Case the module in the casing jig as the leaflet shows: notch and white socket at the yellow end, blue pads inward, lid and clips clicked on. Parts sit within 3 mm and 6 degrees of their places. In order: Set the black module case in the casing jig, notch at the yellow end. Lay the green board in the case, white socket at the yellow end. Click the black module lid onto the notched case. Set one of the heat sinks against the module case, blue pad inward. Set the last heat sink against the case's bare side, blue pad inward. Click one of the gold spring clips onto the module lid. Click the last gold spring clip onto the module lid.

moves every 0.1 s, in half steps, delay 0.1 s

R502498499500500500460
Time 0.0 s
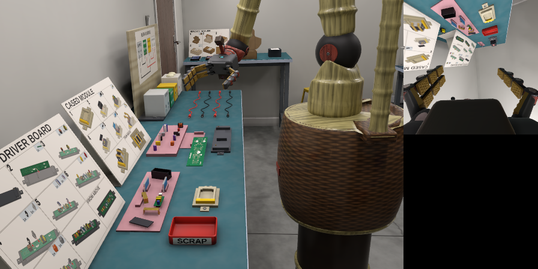C519 R499561544454532417587496451132e564446569

R501498497503498501460
R498498494505492502460
R493496492508484503500
R485498489512474504500
R477500485520464507460
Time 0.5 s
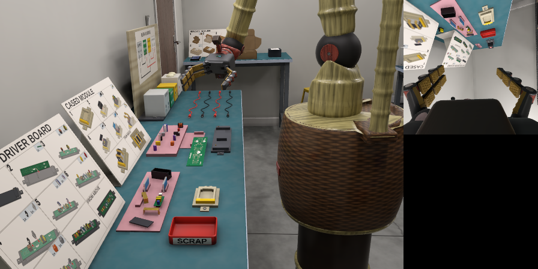C519 R497562543463536414592501461121e561446568

R469504482525454509460
R466512479529448508460
R463522476533444507460
R462532474538442509460
R461542472540444510460
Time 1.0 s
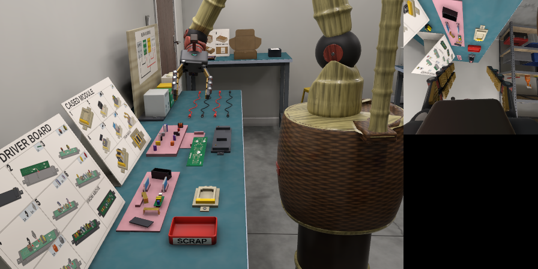C519 R488566538498556417599511505081e551448563

R461548472546450514462
R463554471550454517500
R463556471550454523500
R461558472550456528500
R459556471547456531500
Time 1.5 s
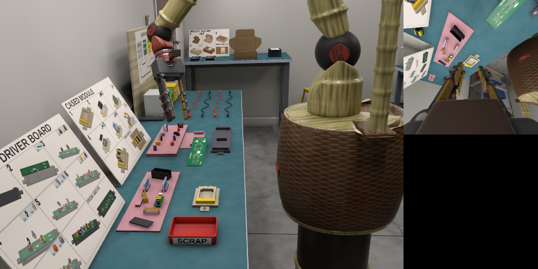C519 R477581531520586453583511555038e540450549

R459556471543456533500
R461556472538458530500
R464556473532460528500
R470552477524466523500
R478548481515472518500
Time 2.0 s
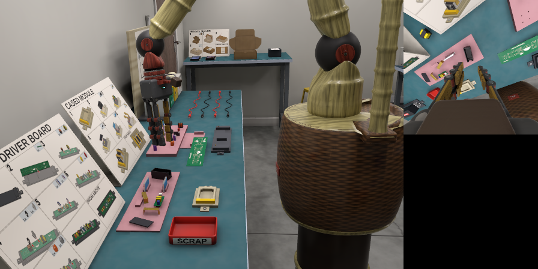C519 R465597523506599492553504585038e536452533

R487542488510480513500
R494534496507488508500
R500526500503494503500
R503518501
R503510503499500498500
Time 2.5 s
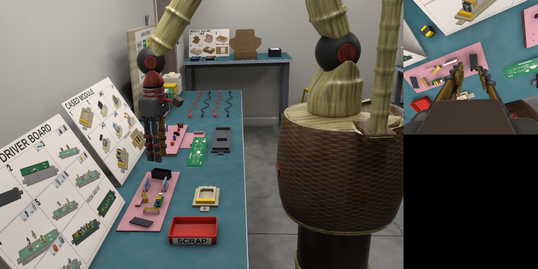C519 R462607520499600500540501592038e532457527

R505504502
R503502503
hold
hold
hold
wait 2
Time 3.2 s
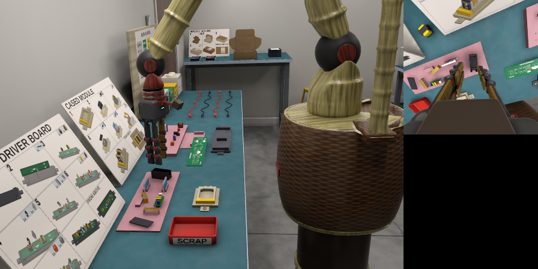C519 R462608520500600499540500591038e530459527

hold
R503494503
hold
R505494502
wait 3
R501498504
R502502506
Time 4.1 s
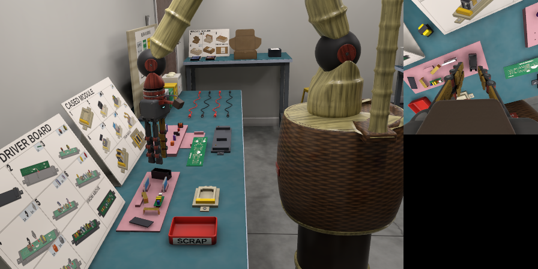C519 R462608520500600499540500591038e531458527

R504506509501498502500
R503510512501496502500
R502512510500496500500
R503518507500496500500
R502522506
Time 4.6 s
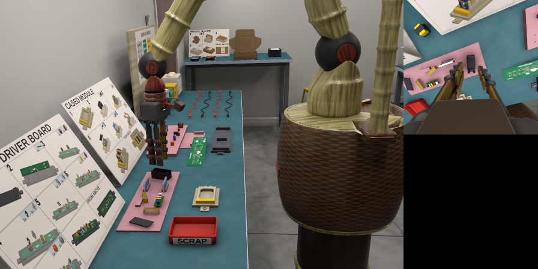C519 R462610522500600500538500592038e529460528

R501524504
R503522501
R503520501
R503516501
R503510501500500500480
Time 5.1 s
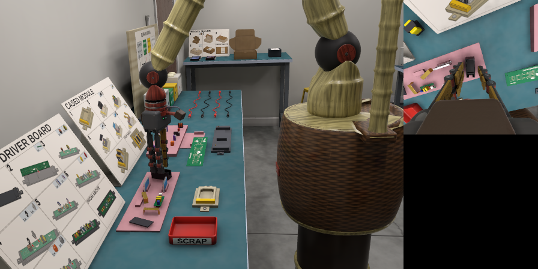C519 R463617523500600500537500593038e526464528

R503506501
R503502501
R503500501
hold
hold
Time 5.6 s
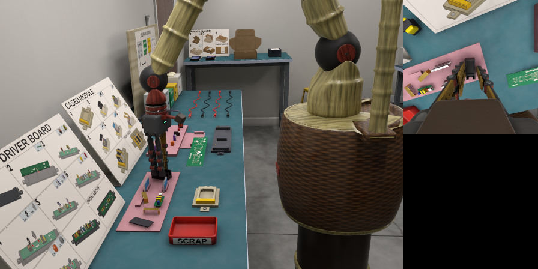C519 R463620523500600500537500593026e525465528

hold
R501496502501500502492
hold
R503498501500500500500
hold
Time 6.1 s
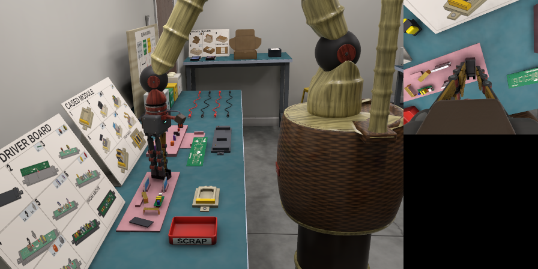C519 R462620523499600500537500593025e525465527

hold
hold
hold
R503492503
R503486503
R503476501
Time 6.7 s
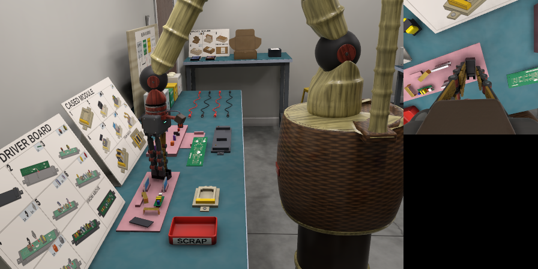C519 R463619523500600500537500593025e525465528

R502466499500502500500
R509460495500508500500
R516460487500516500500
R529468476500528500500
R540478465499540498500
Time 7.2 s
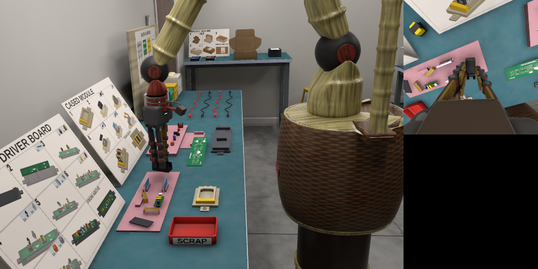C519 R464612521499600501543500590025e530460527

R552488452499552498500
R563494441500564500500
R571496434500572500500
R574496430499574498500
R573498433497574499500
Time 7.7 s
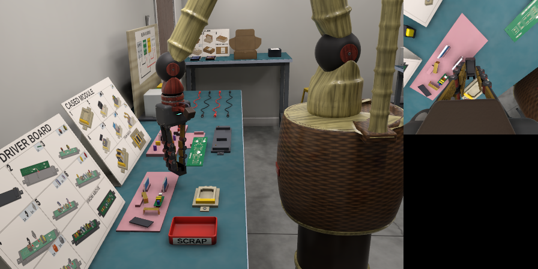C519 R478609507499600501582500558025e539454520

R568500437497570499500
R559504447497562499500
R547508456499550498500
R535512469499536498500
R524512480498524501500
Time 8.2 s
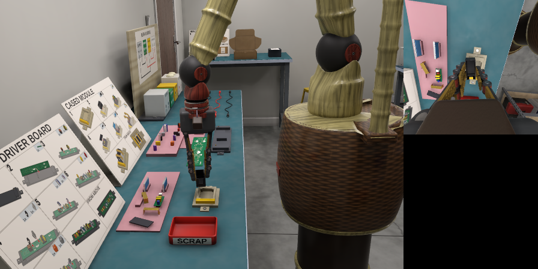C519 R494610491500600501600500502025e546452511

R513510490498512501500
R506504498
hold
hold
hold
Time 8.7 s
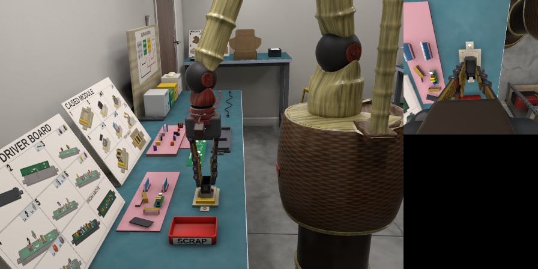C519 R497613488500600501600500491025e546453509

R503496501500502500500
hold
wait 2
R501498502
R501500502
R501502502
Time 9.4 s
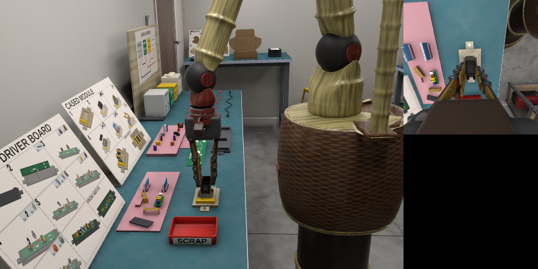C519 R497613488500600501600500490025e546453509

R503504501
R503506501
R503506501
R501508502
R501510502
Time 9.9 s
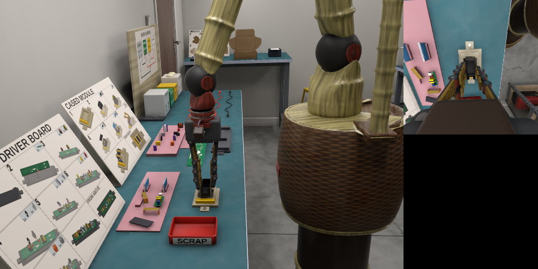C519 R497615487501600501600500490025e544455508

R503510501
R503508501499500503500
R503506501
R503504503
hold
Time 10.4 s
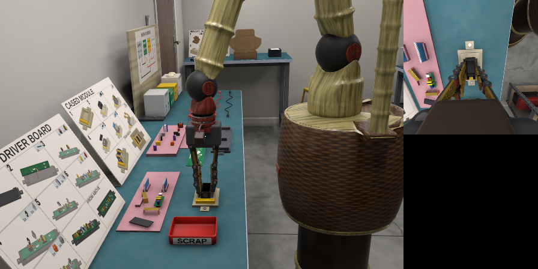C519 R497619487500600500600500490025e543457508

R501500502
hold
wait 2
R503496501500500500512
hold
hold
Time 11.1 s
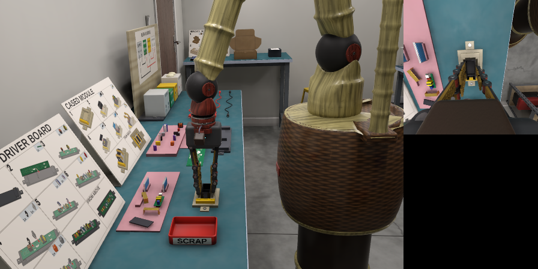C519 R497619487500600500600500490025e542457507

hold
hold
hold
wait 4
R501492504
R501486504
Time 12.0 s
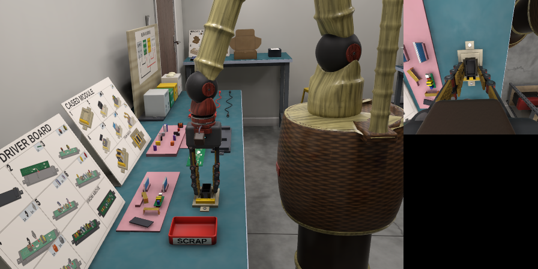C519 R497619487500600500600500490037e542457507

R503478501
R502472499500500500489
R496470500
R487474499
R473482496
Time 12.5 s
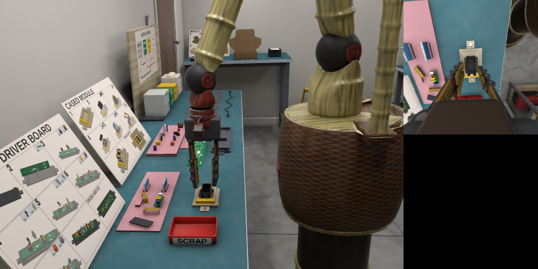C519 R496613487500600500600500490036e545454509

R458490493
R442494488
R428496487
R421496486
R423498483
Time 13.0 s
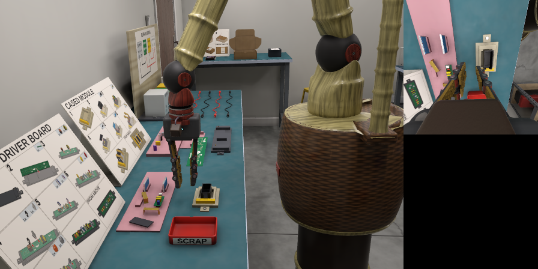C519 R481612484500600501600500490026e539457508

R432500486
R444502490
R463506493
R477510496
R489508500
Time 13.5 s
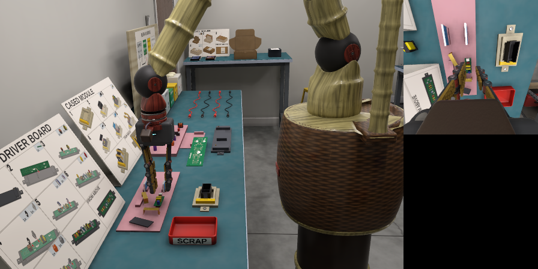C519 R466614481501600501600500490026e530464506

R496504501
hold
hold
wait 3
R503498501
R503500501498498501500
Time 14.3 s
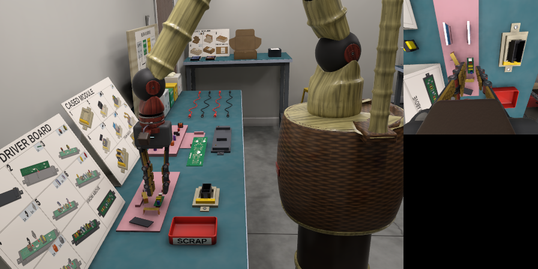C519 R465615481500600501600500490026e529465505

R503506501
R501510502
R501512502
R501512502500500500483
R503508501
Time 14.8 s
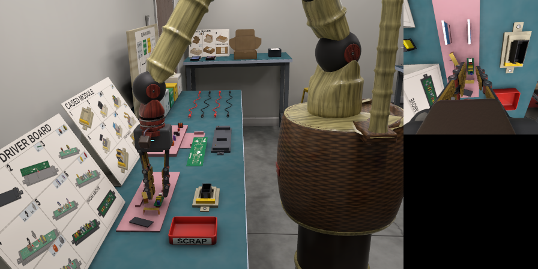C519 R465618481500600500600500491026e527467505

R503502501
hold
hold
hold
hold
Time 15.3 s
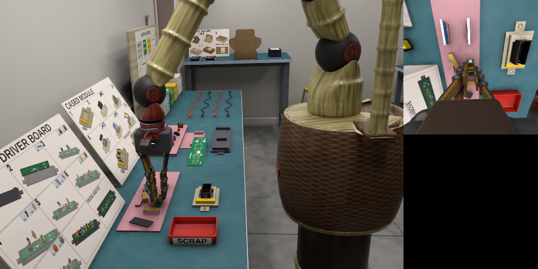C519 R465619481500600500600500491014e527468505

hold
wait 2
R501492502
R501486502
R503476501
R505470502500496500500
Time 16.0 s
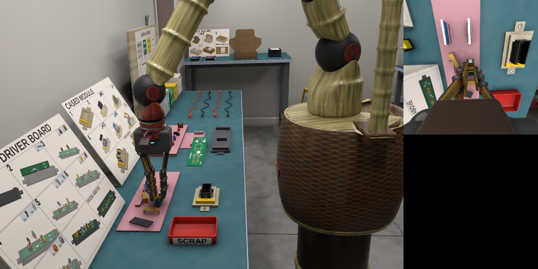C519 R465618481500600500600500491013e527467505

R508466503500488500500
R510468505499476498500
R515474505499464498500
R519484505500452500500
R524492506500440500500
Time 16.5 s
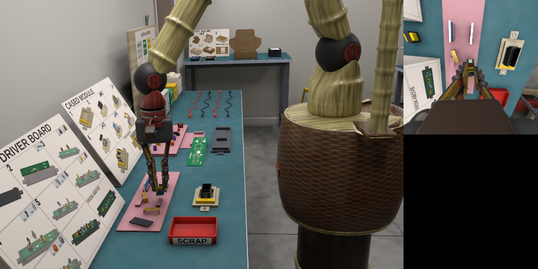C519 R466611481500600500600500508013e531463507

R527496509500430500500
R530498510500424500500
R530496510500422500500
R531496509499422498500
R531498507499422498500
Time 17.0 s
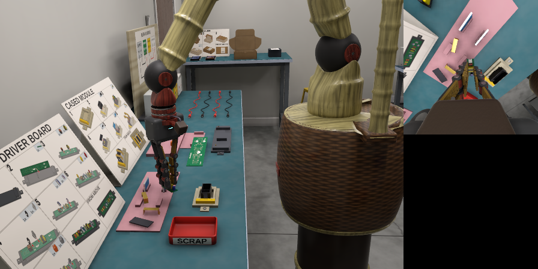C519 R474611483500600500570500571013e536459508

R531496507500422500500
R530496510500422500500
R531496509500420500500
R531496507500420500500
R531498509500422500500
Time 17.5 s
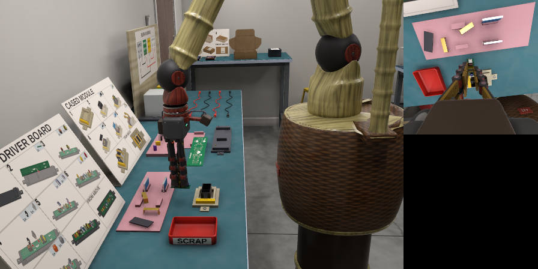C519 R482611485500600500504500600013e540456508

R530496510500422500500
R530496510499422498500
R531496507499420498500
R531498507500420500500
R531498509500422500500
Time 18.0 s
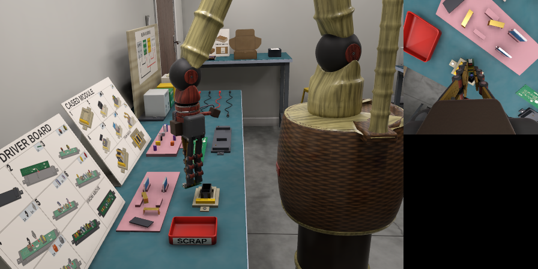C519 R489611486501600500442500581013e543455509

R530496510500426500500
R527496509498430501500
R522498506500440500500
R517498506500452500500
R514500503499466498500
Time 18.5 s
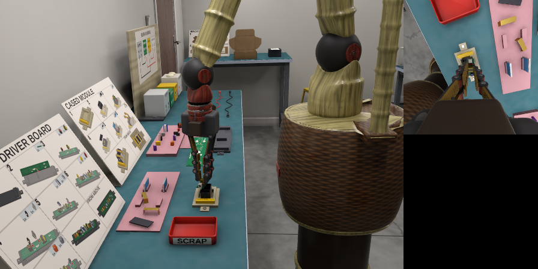C519 R496611488500600500404500529013e547453510

R512504504500476500500
R508506503500488500500
R503504503
hold
hold
